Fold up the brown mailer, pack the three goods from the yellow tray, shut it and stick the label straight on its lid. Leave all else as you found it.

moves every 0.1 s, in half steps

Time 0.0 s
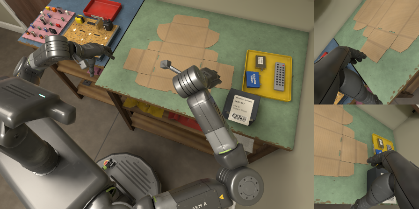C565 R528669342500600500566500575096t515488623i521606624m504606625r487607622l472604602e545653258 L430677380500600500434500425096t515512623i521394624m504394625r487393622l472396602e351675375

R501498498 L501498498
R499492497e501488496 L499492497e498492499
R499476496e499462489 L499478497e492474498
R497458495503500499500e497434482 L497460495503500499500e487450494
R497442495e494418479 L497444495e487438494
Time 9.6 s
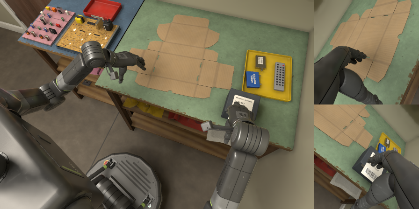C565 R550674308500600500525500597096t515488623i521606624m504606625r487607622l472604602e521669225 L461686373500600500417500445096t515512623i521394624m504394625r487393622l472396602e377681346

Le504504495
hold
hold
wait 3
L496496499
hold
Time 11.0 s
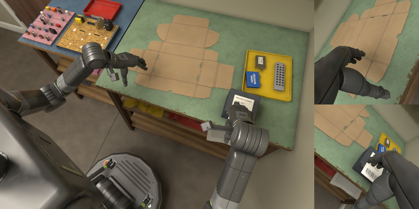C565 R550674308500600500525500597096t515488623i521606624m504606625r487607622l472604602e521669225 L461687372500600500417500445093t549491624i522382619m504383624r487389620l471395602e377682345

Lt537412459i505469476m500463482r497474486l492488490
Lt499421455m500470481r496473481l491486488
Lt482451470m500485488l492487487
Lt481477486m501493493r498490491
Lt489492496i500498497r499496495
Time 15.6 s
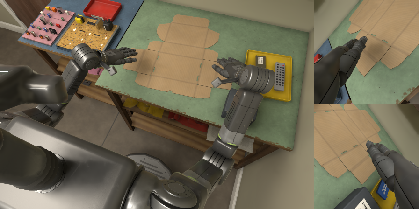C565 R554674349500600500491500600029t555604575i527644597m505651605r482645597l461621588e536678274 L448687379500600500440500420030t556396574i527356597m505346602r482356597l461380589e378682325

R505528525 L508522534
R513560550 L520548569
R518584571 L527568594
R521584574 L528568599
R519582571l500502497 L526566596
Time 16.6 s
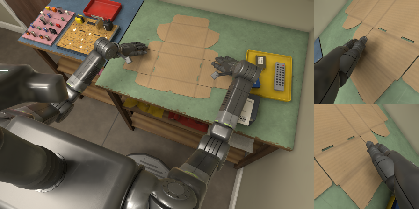C565 R561707375499600499491501600029t555604575i527644597m505651605r482645597l461621588e534674284 L456710406500600499440500420030t556396574i527356597m505346602r482356597l461380589e389679332

R502536501 L499520497
R499530497 L501506498
R498520499 Lm500501501
Rm500502497
hold
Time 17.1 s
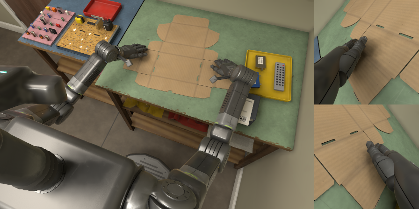C565 R562713376500600501491499600030t555604575i527644597m505653603r482645597l461621588e534674282 L456713406501600500440501420030t556396574i527356597m504346601r482356597l461380589e389679331

Rm499502498 Lm500501500
Rm499502497
R488502490 L492500491499502502500m500502501
R467502477m500501498 L479500479
R453502464498502499500m501500498 L466500468500502500500
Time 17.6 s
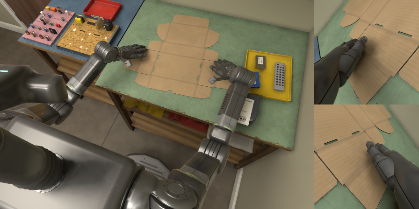C565 R560713375500600501492499600030t555604575i527644597m503654601r482645597l460621588e533676281 L455713405500600500439500420030t556396574i527356596m504346600r482356597l461380589e387680330

R448502458m501501498 L460500466500502500500m500502503
R453500458496502499500m502500498 L460500468i500501501
R455502456496502501500m503501497 L464500468497504501500
R458502453497502501500m503501496 L467500466m500502503
R459502449497502501500m503502495 L468500463498504499500m500503504
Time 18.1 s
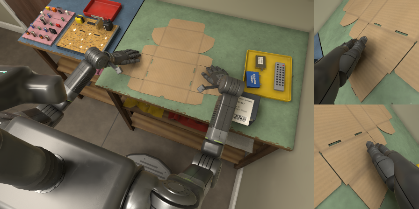C565 R549713365500600501494499600031t555604575i527644596m503656599r482645597l460621588e527684270 L446713398500600501438501422030t556396574i527356597m504345600r482356597l461380588e378682324

R462500446497502501500m504502494 L469500459498504499500m500503504
R464498442497502501500m503502495 L470500457m500504505
R466500441498504499500m501499500 L470500455499504502500
R469500440498504499500m499497505 L471500451499504502500
R469500438498504499500i500499501m498497506e499512437 L474502450497504501500
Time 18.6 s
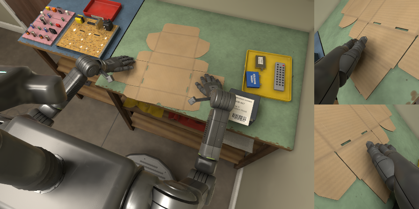C565 R541713352501600501497499600032t555604575i527644596m506656596r482646596l460621588e522690258 L439713388501600501435501424030t556396574i527357597m504346601r482356597l461379588e368683317

R470500436497504501500m498498505r501499501e505508432 L474502450497504501500
R470500434i500499501m499498504r501500500 L476502449497504501500m501503504
R470500434497504501500 L477502447497504501500
R471502432r500499500 L477502447497504501500m501504505
R472502430497504501500m500497505 L475502446497504501500m501507507
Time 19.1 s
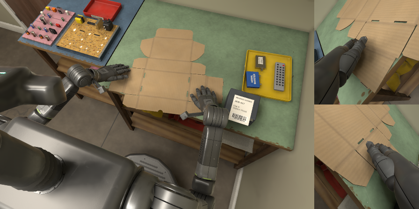C565 R534713337500600501501499600031t555604575i527643597m504656598r483645597l460621588e520692241 L433713376501600501433501426030t556396574i527357597m504346601r482356597l461379588e359683308

R478502443m501496505 L480502456497504501500m501507507
R487502467m501494507 L489502474m501506506
Rm501496505 Lm501503502
Rm501494507r500500501
Rm501494507
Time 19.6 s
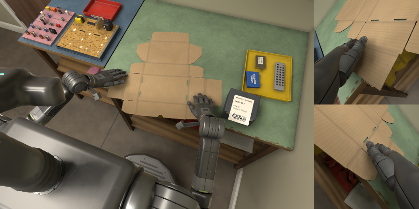C565 R530713329500600501502499600031t555604575i527643597m504656599r483645597l460621588e518692234 L431713370501600501432502427029t556396574i527357597m504347602r482356597l461379588e355682304

R505498506496500501500 Lm502502503
R512470527487500500500m501494507 Lm502502502l500498497
R522442555479500500500 Lm502502503
R533436588473500500500m500496505 Lm501503504
R538450606468500501500m499502498 Lm501503504
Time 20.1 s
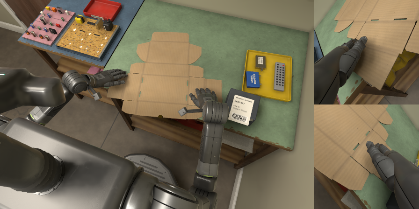C565 R534705337500600491502509600028t555604575i527643597m505650607r483644598l460621588e525690250 L431713370501600501432501427030t556396574i527357597m505346602r482356597l461379588e355682304

R537478608470500501500m499503496
R533500596475500500500m499505494
R521514561485500500500m500504496
R509516526 Lm500503503
R503518503m500502497
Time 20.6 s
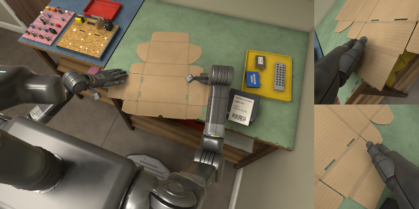C565 R540703355499596473502527596030t555604575i527643597m504654602r483644598l460621587e530681275 L431713370501600501432502427030t556396574i527357597m505347602r482356597l461379588e355682304

R500518494m500500499
R494512479m500499500e488516479
R485506462 Lm500503503
R482502452
R484502451m501498502
